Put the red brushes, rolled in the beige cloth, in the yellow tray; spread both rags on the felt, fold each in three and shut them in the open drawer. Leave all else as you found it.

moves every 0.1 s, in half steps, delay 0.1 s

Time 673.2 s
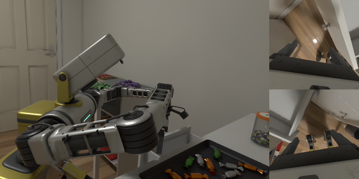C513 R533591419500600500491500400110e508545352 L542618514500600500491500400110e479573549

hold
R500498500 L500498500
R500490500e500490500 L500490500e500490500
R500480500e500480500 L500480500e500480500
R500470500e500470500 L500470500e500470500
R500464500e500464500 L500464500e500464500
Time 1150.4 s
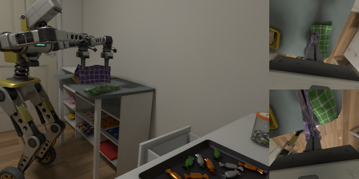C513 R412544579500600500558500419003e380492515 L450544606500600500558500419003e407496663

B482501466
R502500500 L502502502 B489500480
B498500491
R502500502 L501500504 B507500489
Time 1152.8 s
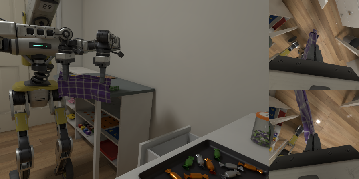C513 R421544479500600500492500400003e355492451 L468544476500600500492500400003e471496547

B559500500
B555500500
B546500500
B534500500
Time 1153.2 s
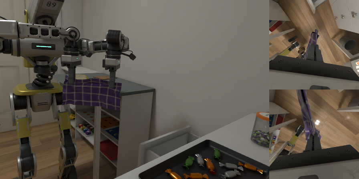C513 R435545459500600500492500400003e369492431 L482545455500600500492500400003e485496527

L500498502 B518500500
B507500502
B507500509
B516500519
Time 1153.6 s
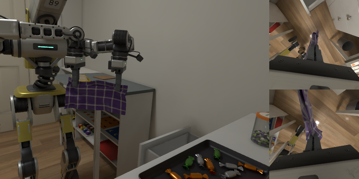C513 R441545451500600500492500400003e375492423 L488545447500600500492500400003e491496519

B528501530
R502502498 L504504501 B538502540
B547502548
B554502556
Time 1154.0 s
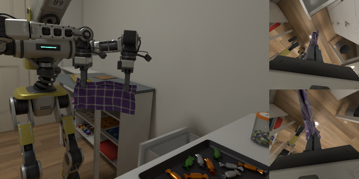C513 R453544449500600500501500400003e390492415 L500544449500600500500500400003e498496521

L502500498 B559503562
R502502500 B564504567
L502500502 B567505571
B569505574
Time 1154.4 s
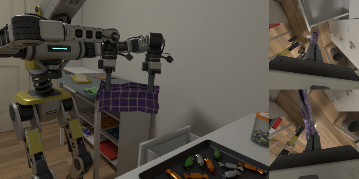C513 R482544447500600500518500402003e425492402 L528544455500600500518500402003e512496526

B570505575
B570505574
B567504571
B564504568
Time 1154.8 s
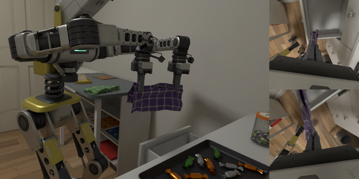C513 R516545451500600500540500408003e471492395 L559545470500600500539500408003e529496535

R498498502 B559504563
B553503557
B546502549
B538501540
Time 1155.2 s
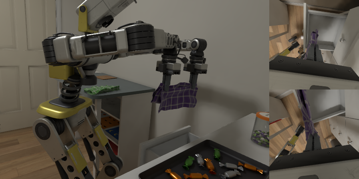C513 R545545461500600500556500417003e510492397 L583545487500600500556500417003e541496545

B529501531
R498500498 L500498498 B520500521
B510500511
hold
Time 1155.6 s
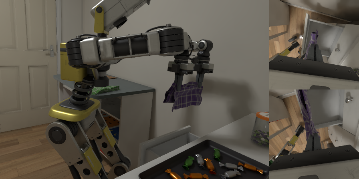C513 R558545467500600500564500423003e531492401 L594545497500600500563500423003e546496551

hold
hold
R500500498
hold
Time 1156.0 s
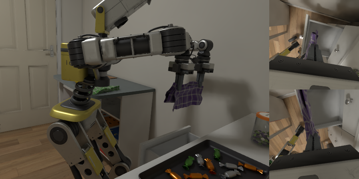C513 R559544468500600500565500424003e531492401 L594544498500600500564500423003e546496552

L500500500
hold
hold
R500500500
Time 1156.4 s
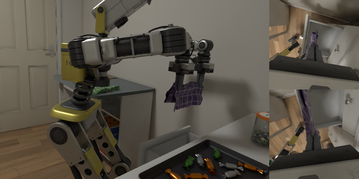C513 R559544468500600500565500424003e531492401 L595545498500600500564500423003e546496552

hold
hold
hold
hold
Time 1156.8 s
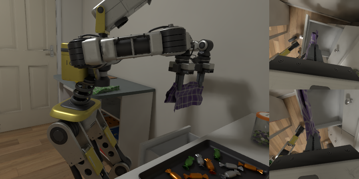C513 R559544468500600500564500424003e531492401 L595545498500600500564500423003e546496551

hold
hold
hold
R500502500 L500502500
